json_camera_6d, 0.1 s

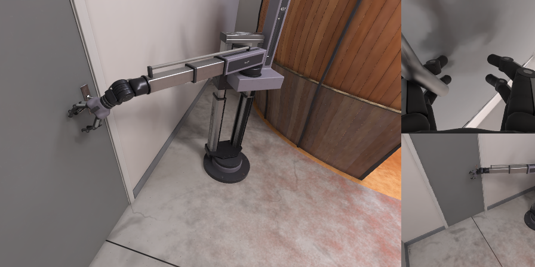R -524 -54 841, -84 49 23, 54 79 30, 60, tips 18 -39 147, 18 38 147, -18 38 147, -18 -38 147. Camera 1484, 7 -78 -62
{"arm": {"position": [-0.524, -0.054, 0.841], "rotation": [0.033, -0.372, 0.928, 0.536, 0.790, 0.298], "gripper": 0.060, "thumb": [0.018, -0.039, 0.147], "index": [0.018, 0.038, 0.147], "middle": [-0.018, 0.038, 0.147], "ring": [-0.018, -0.038, 0.147]}}

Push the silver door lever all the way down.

{"arm": {"position": [-0.522, -0.049, 0.846], "rotation": [0.036, -0.385, 0.922, 0.562, 0.771, 0.300], "gripper": 0.060, "thumb": [0.018, -0.038, 0.147], "index": [0.018, 0.038, 0.147], "middle": [-0.018, 0.038, 0.147], "ring": [-0.018, -0.038, 0.147]}}
